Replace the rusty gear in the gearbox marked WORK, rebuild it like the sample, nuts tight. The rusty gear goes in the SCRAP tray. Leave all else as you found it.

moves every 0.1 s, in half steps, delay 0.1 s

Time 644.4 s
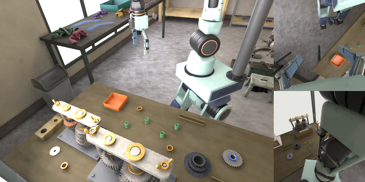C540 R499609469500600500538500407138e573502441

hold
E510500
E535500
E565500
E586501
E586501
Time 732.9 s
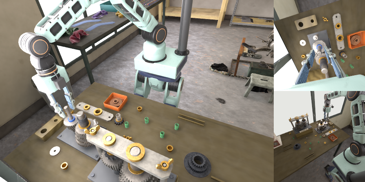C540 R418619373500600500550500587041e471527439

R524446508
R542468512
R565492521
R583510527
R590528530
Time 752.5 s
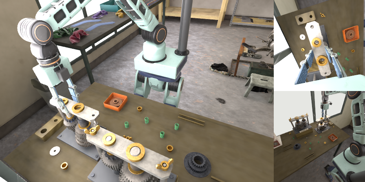C540 R427613368500600500550499587048e475525438

R500518500
R500520500
R501520502
R500520500
R500518500
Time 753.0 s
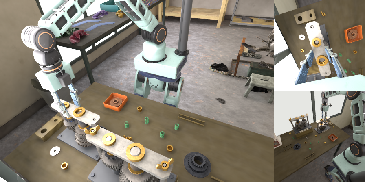C540 R427619368500600500550500587048e474526438

R500516500
R500508500
hold
hold
R501502502500500500511
R500500500
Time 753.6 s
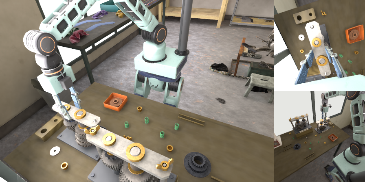C540 R427620368500600500550500587048e474526437

hold
hold
hold
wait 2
R501488502
R503476501
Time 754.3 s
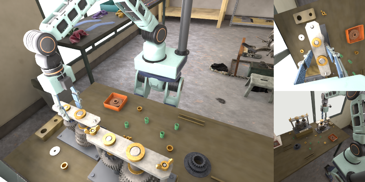C540 R427620368500600500550500587059e474526438

R504468498
R508472494500500500470
R524484485
R538494478
R538498478
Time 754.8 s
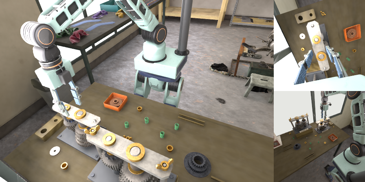C540 R430614366500600500550500587045e477524437

R528500484
R514508493
R504514498
R500516500
R500514500
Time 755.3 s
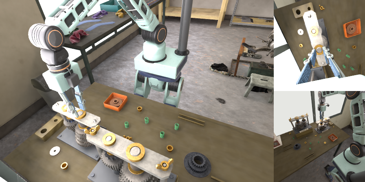C540 R435616363500600500550500587029e478524436

R500498500
R496488502500500500490
R482486509500500500491
R464490521
R439498534
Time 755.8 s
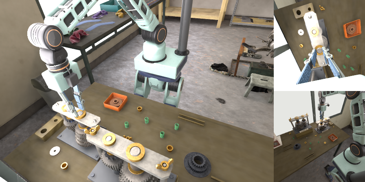C540 R433614364500600500550500587020e477524437

R425500543
R438500536
R460502523
R482508509
R495512503
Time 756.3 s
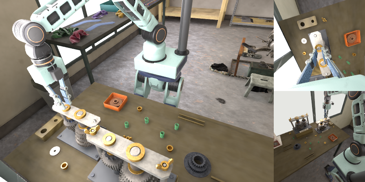C540 R418614373500600500550500587020e472526440

R500516500
R500516500
hold
hold
R500498500
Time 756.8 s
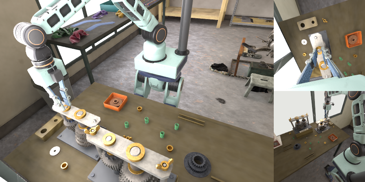C540 R418616373500600500550500587020e471527440

R501482502
R496462509500494500500
R488454520500486500510
R477474534500476500500
R471496544500470500500
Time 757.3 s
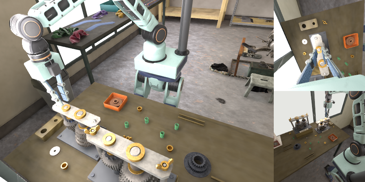C540 R416609376500600500543500590025e472525443

R468506552500466500500
R468510552500464500500
R467514550500464500500
R467518550500464500500
R469524550500466500500
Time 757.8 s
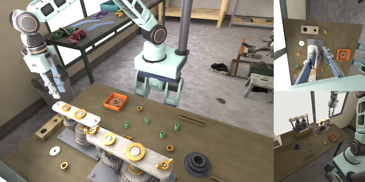C540 R408611389500600500512500599030e468523451

R470532547500468500500
R478546536500474500500
R484562526500482500500
R487582522500484500500
R484592522500484500500
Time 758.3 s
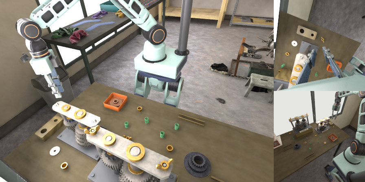C540 R402624400500600500487500599030e462526455

R485596523500484500500
R487588522500486500500
R490564516501490502500
R494540510501494502500
R497518504
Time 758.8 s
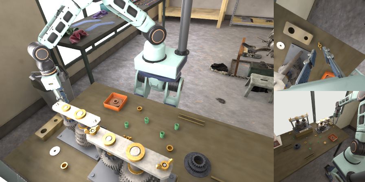C540 R398646405501600500475500597030e455533455

hold
hold
hold
R502514499
R502532499500502500500
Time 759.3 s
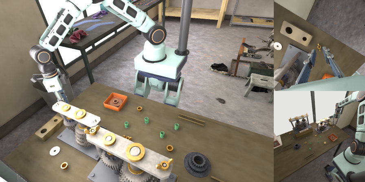C540 R398648405500600500474500597030e455534455

R500552500500504500500
R500560500
R500550500498502501500
R500532500498502501500
R500512500
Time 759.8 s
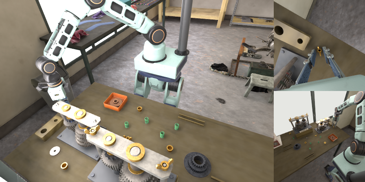C540 R398661405500600500477500597030e451539453

hold
hold
R500500500500500500470
hold
hold
hold
